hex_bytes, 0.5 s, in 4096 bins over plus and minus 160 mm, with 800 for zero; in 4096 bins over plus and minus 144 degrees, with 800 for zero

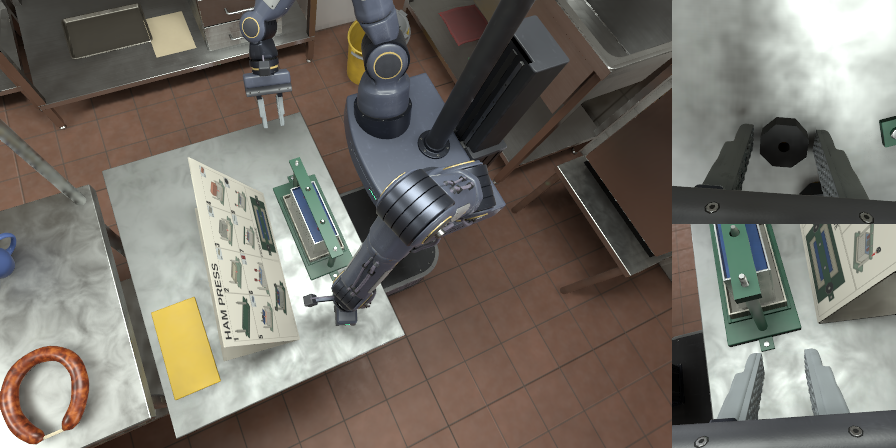R -71 916 634, 15 77 -63, -97 0 -24, 32. L 120 1083 191, 0 100 0, -3 0 100, 47. Base. Camera 1102, 9 93 36, 100 -10 0

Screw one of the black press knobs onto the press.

800800800800800800B5B80180680E8007FE7FFBDE800800800
